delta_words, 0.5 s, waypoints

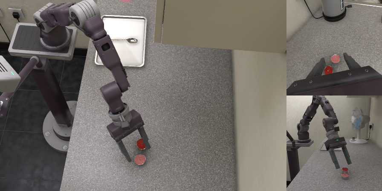R -7 1149 379, 34 81 -48, -82 0 -58, 70. Camera 1223, 1 89 46, 100 -1 0

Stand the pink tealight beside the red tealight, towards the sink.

R left 19 up 51 away 26 tipaway 0
